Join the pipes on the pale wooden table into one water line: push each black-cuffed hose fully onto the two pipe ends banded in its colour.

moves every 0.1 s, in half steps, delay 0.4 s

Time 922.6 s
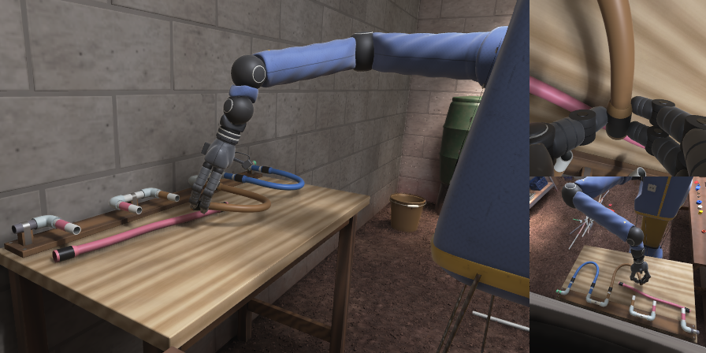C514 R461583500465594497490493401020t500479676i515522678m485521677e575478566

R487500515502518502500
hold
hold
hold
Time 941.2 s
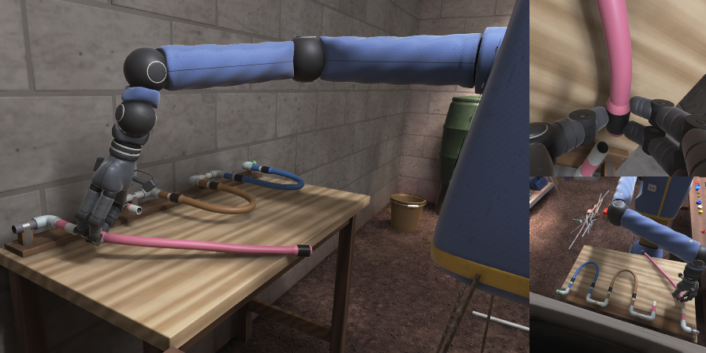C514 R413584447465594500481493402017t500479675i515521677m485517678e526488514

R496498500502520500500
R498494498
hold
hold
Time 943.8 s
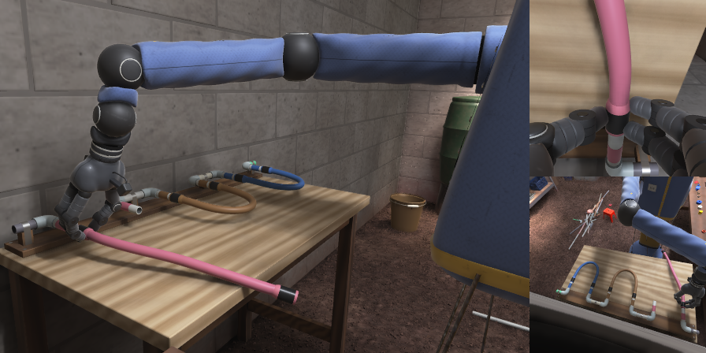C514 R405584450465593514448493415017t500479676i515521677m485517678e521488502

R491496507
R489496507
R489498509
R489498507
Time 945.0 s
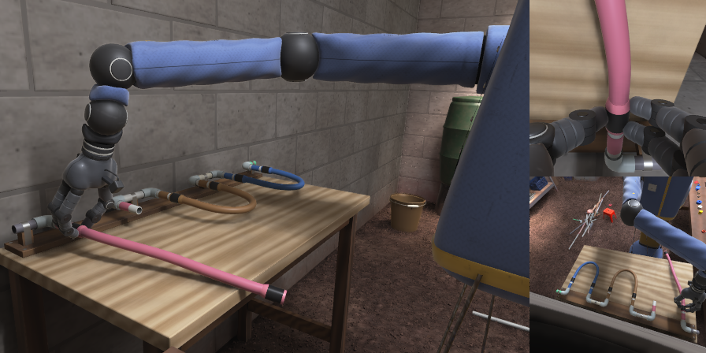C514 R400584453466593513448493415017t500479676i515520677m485517678e519488499

R500498500500500500500
R506500499500502502500
hold
R502498502502500502500
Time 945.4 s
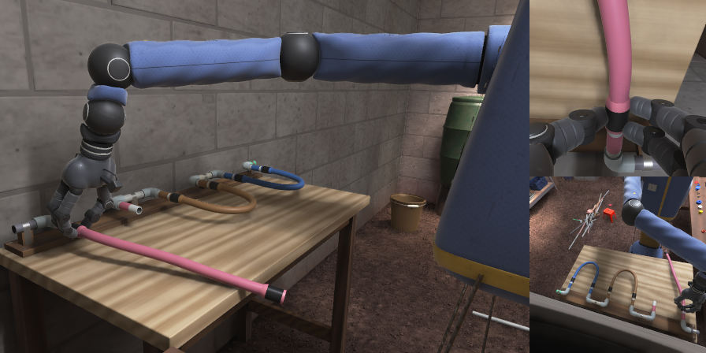C514 R399583453466593513449493414017t500479675i515521677m485516677e519489498

hold
hold
R504498500
R506498501
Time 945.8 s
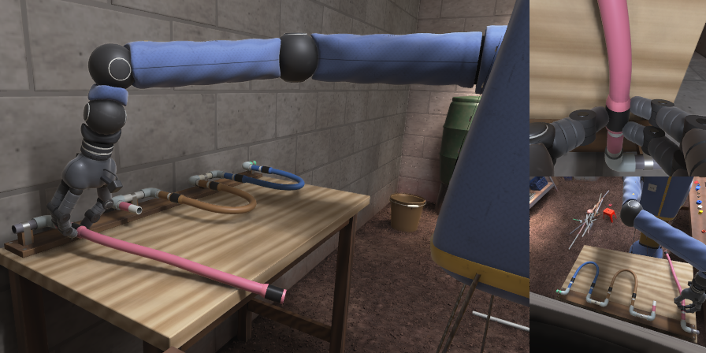C514 R399583453466593513448493415016t500480675i515521677m485516677e519488499

hold
hold
Rt500512496i500490497m500490497
R504498500t500499500i500499500m500499500
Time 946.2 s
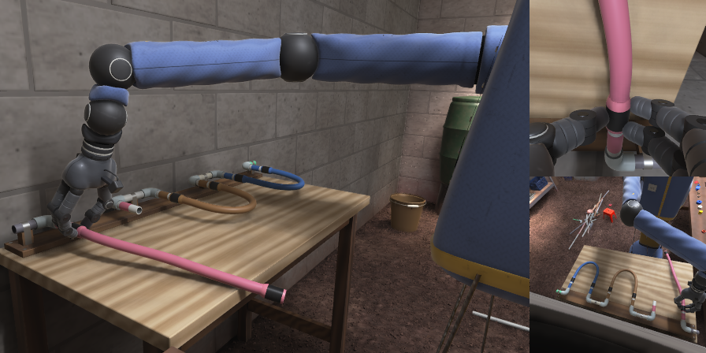C514 R400583453465593514448493415016t500480675i515521677m485516677e519488500

Rt500499500i500501500m500501500
Rt500497500i500502500m500502500
Rt500497499i500503499m500503499
Rt500492500i500508500m500510500
Rt500487501i500515500m500519500
Rt500488501i500511500
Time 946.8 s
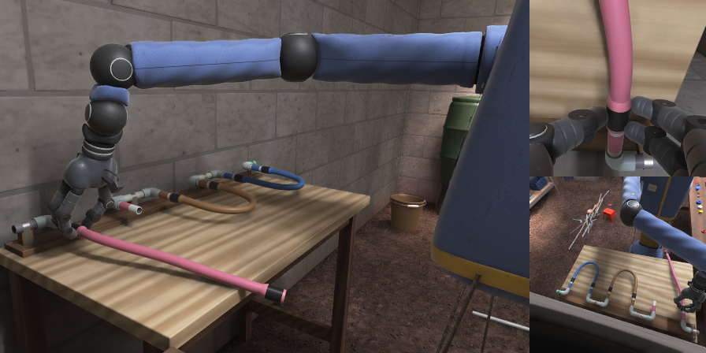C514 R400583453465593514448493415020t500478676i515523678m485519678e520488500

Ri500505500m500509500
Rm500502500
Rm500499500
R500496496
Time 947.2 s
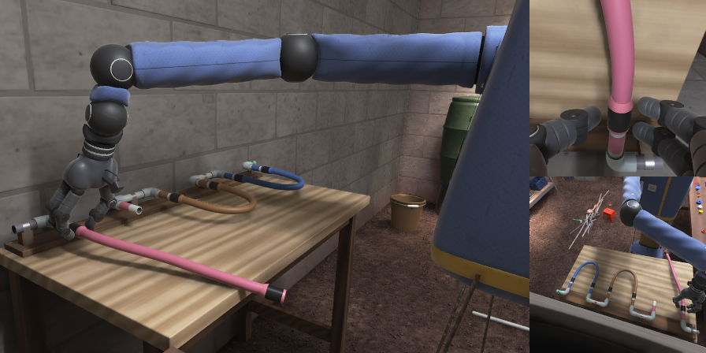C514 R400584454466593514448493415042t500468676i515534678m485532678e520488500

hold
hold
hold
R508476499
R518456496
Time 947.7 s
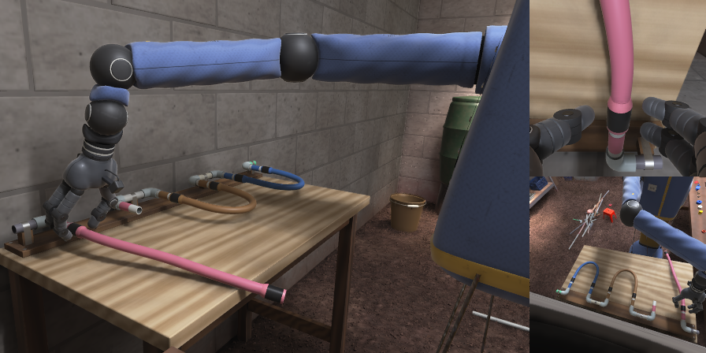C514 R400583453466593514448493415051t500463676i515536678m485537678e519488500

R543448486498498498500e512454523
R573462474497494494500e517448534
R597478471493490491500e528444551
R613496468491488491500e535456561
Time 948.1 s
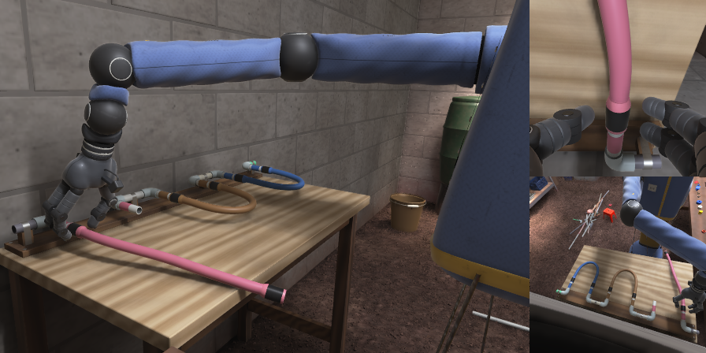C514 R400582453466593514448493415051t500463676i515536678m485537678e520488500

R621512467490488497500e541492576
R622514465490486501500e545514582
R622516465492486503500e542522574
R622514463496488504500e537518560
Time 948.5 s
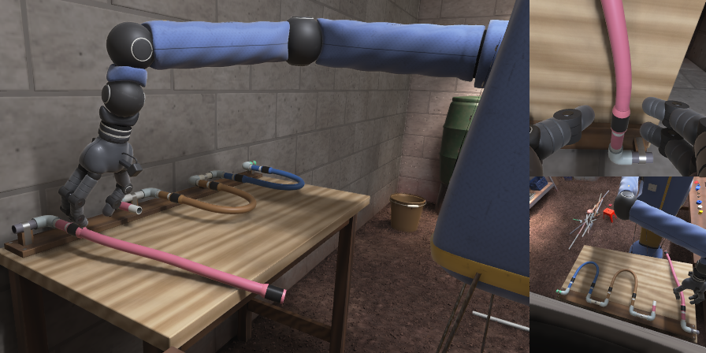C514 R413574448467594510452493413051t500463676i515536678m485537678e524476508

R620514461498488500500e528508543
R618514460501488494500e517468518
R618512460501488486500e508454503
R616514460500488476500e499474492
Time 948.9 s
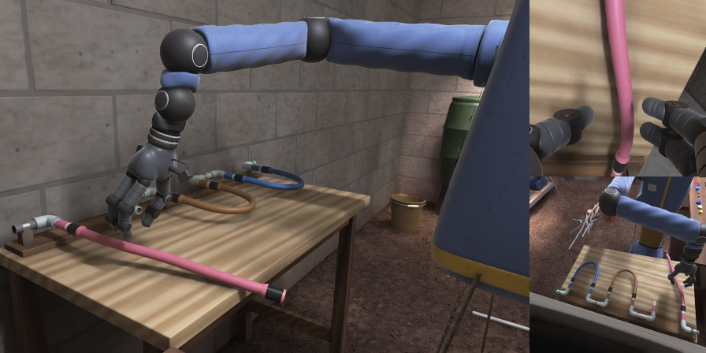C514 R439577441466594502460487409051t500463676i515536678m485537678e533476524

R616514462499488466500e494464481
R612514464498488460500e492464479
R610514464496488459500e492480481
R606516463494488459500e492476479
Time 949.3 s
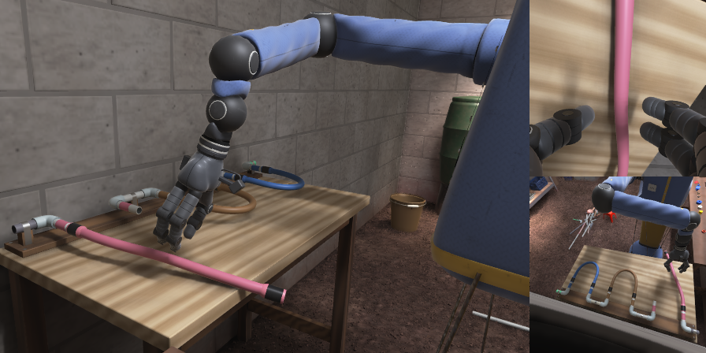C514 R460579435466594499467487407051t500463676i515536678m485537678e536471528

R591516470493490465500e495480488
R575516475492492475500e496508496
R554520481493494483500
R535522485
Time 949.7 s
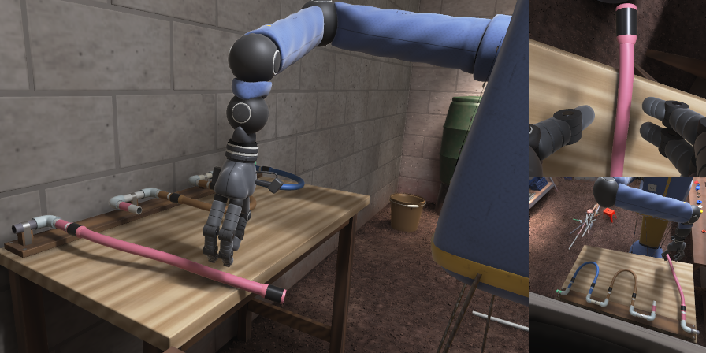C514 R488583426491600496474494404051t500463676i515536678m485537678e535464524

R517514491498498496500
hold
hold
hold
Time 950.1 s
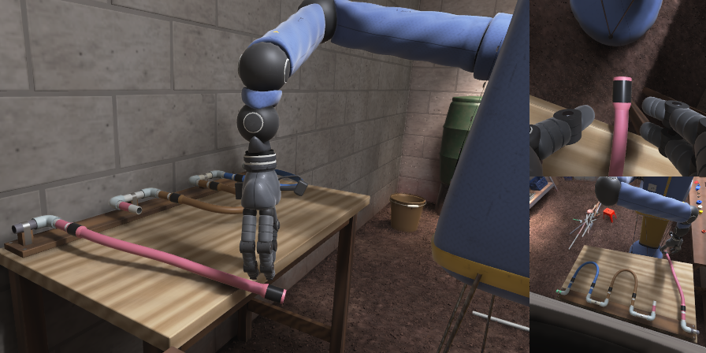C514 R504587421510599491478493403051t500463676i515536678m485537678e534464523

hold
R502500498
R500502498
R500500498
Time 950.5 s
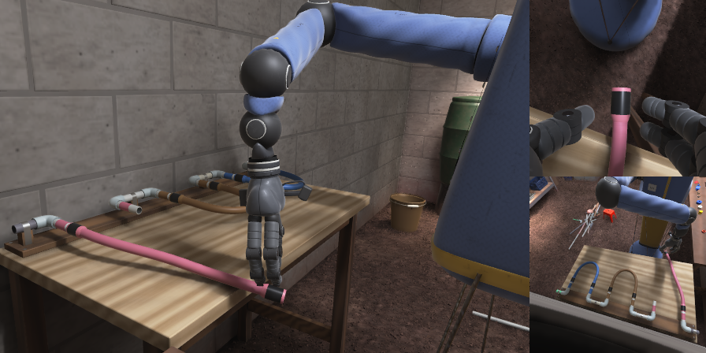C514 R506589420511599491479493402051t500463676i515536678m485537678e534466523

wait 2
R499510492t500504500i500495500m500495500
R499524488
R499534488500498498500t500505500
R501536492t500504500i500496500m500496500
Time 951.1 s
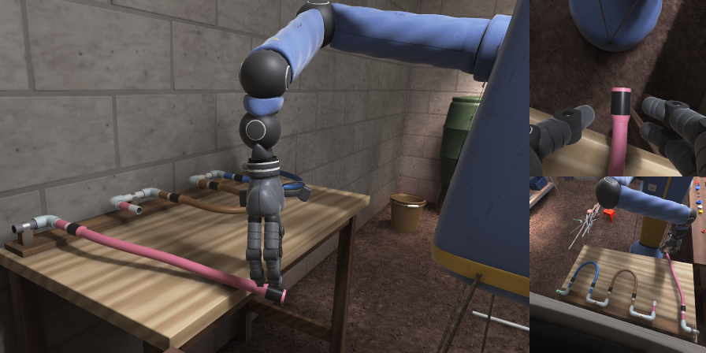C514 R506589420511599490479493402051t500463676i515536678m485537678e534466523

R503532494500498500500t500504500i500496500m500496500
R504522496t500504500i500496500m500496500
Rt500504500i500496500m500496500
R502502498t500504500i500496500m500496500
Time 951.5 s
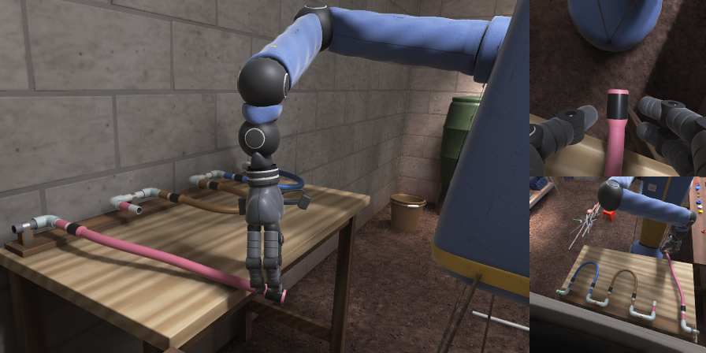C514 R506594419512599490480493402043t500467676i515532678m485532678e532469521

Rt500504500i500496500m500496500
Rt500504500i500496500m500496500
Rt500504500i500496500m500496500
Rt500504500i500496500m500496500
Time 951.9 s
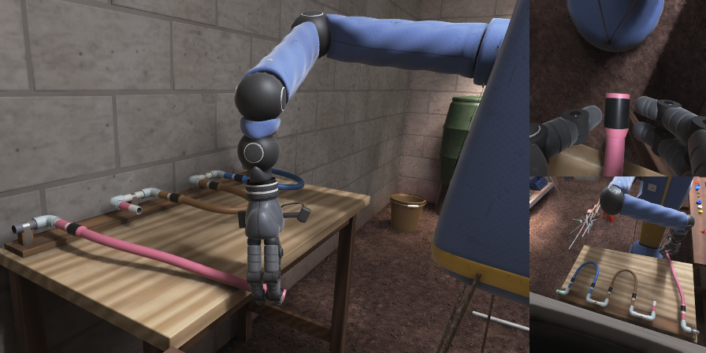C514 R507599418512599490481493402033t500472676i515527678m485528678e531473520

Rt500499500i500501500m500496500
Rt500505498i500497499m500497499
Rt500515494i500489496m500490496
Rt500524490i500482494m500484494
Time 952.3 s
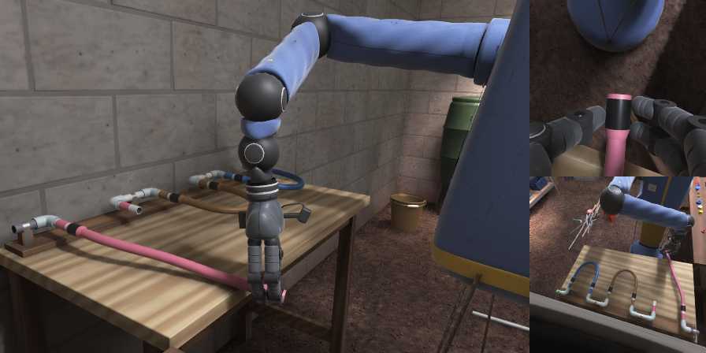C514 R507599418512599490481493402024t500476677i515523678m485523678e531473520

Rt500525489i500481493m500481493
Ri500480493
R500494500t500523490
R497480506502494500500e504476502
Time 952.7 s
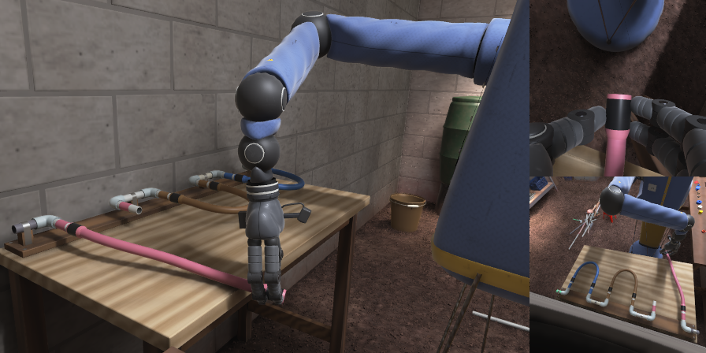C514 R507599418512599490481493402021t500478676i515522678m485522678e531473520

R492462517502486500500e508458501
R485442533500476500500e519442514
R477432550500464498500
R470440566500454496500
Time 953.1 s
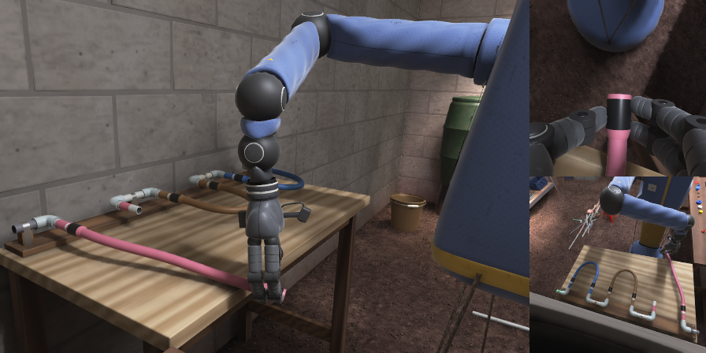C514 R507598418512599491481493402020t500479675i515521678m485522678e531473520

R465458573501448494500
R461476577503444492500
R461488575503444490500e499452472
R460494571505444488500
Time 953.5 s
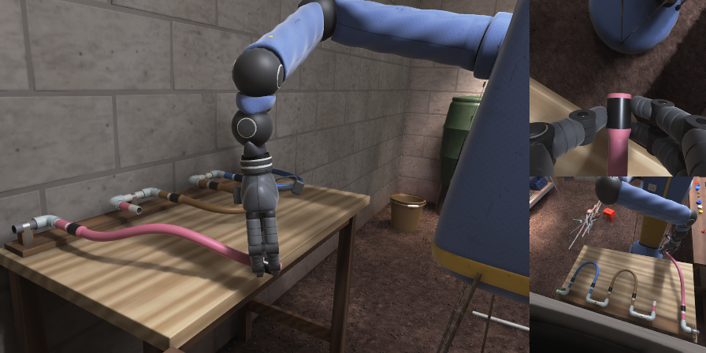C514 R504587427514599494502494400020t500479675i515521678m485522678e534462522

R460494569507444491500m500480492
R458496565507444491500
R456496562509444493500
R454496560509444495500e482464436
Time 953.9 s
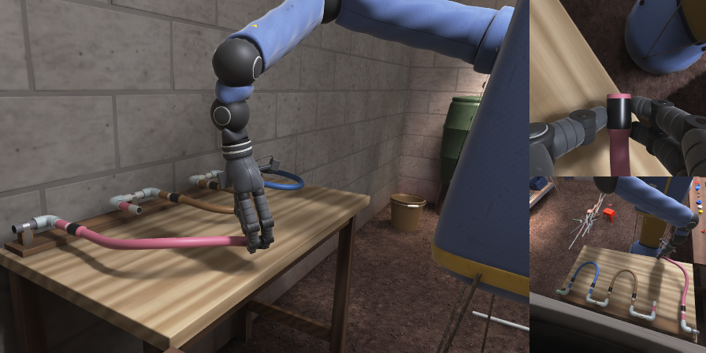C514 R496583443521598502541493409020t500479675i515521678m485522678e536450520

R453498554509444495500e483466438
R451496550508444497500e483472440
R450498548508444497500e487476449
R448498544506444499500e491488467
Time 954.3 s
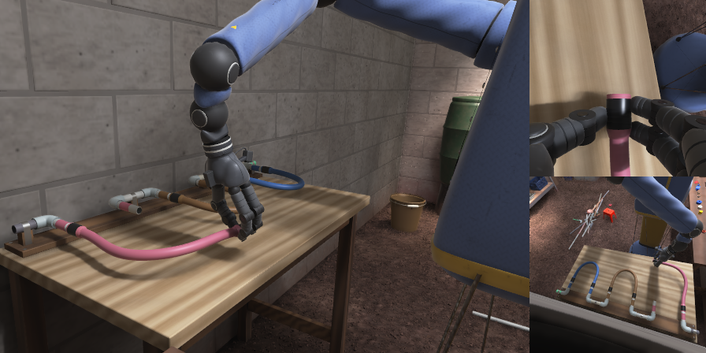C514 R488583457524596516573493432020t500479675i515521678m485522678e533442510

R446498539504444500500e496508498
R444496537502444502500e501516516
R443498533502444502500e502522526
R439498529500444502500e502514520
